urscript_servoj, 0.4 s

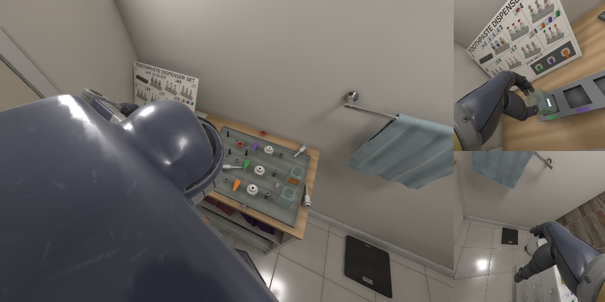R joints 50 34 -14 117 35 -115 -17, 412 -359 290, 0 0 -100, 100 9 0, 96, tips 15 -12 123, 21 106 124, 4 106 125, -13 107 122, -28 104 102. L joints 103 58 11 37 25 -79 -70, 23 796 143, -1 1 -100, -75 -67 0, 30, tips 16 -23 125, 24 -68 126, 6 -68 125, -10 -42 56, -22 -42 51. Torso joints 666. Base. Head 58 53. Camera 70 64 719, 32 50 -80, 85 -53 0
servoj([0.8753, 0.6014, -0.2360, 2.0381, 0.6127, -2.0118, -0.2911]) # right
rq_move(0) # right
set_thumb([0.015, -0.012, 0.123]) # right
set_index([0.021, 0.106, 0.124]) # right
set_middle([0.004, 0.106, 0.125]) # right
set_ring([-0.013, 0.107, 0.122]) # right
set_little([-0.028, 0.104, 0.102]) # right
servoj([1.7943, 1.0044, 0.1840, 0.6498, 0.4431, -1.3866, -1.2165]) # left
rq_move(175) # left
set_thumb([0.016, -0.023, 0.125]) # left
set_index([0.024, -0.068, 0.126]) # left
set_middle([0.006, -0.068, 0.125]) # left
set_ring([-0.010, -0.042, 0.056]) # left
set_little([-0.022, -0.042, 0.051]) # left
set_torso([0.666])
set_base([0.000, 0.000, 0.0000])
set_head([1.0105, 0.9330])

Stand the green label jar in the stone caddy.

servoj([0.8765, 0.5976, -0.2368, 2.0379, 0.6114, -2.0085, -0.2937]) # right
servoj([1.7778, 0.9981, 0.2415, 0.6304, 0.4029, -1.3677, -1.2466]) # left
rq_move(215) # left
set_thumb([0.018, -0.041, 0.120]) # left
set_index([0.023, -0.058, 0.124]) # left
set_middle([0.006, -0.060, 0.122]) # left
set_ring([-0.010, -0.042, 0.057]) # left
set_little([-0.021, -0.041, 0.052]) # left
set_torso([0.667])
set_base([0.000, 0.000, 0.0001])
set_head([1.0090, 0.9328])
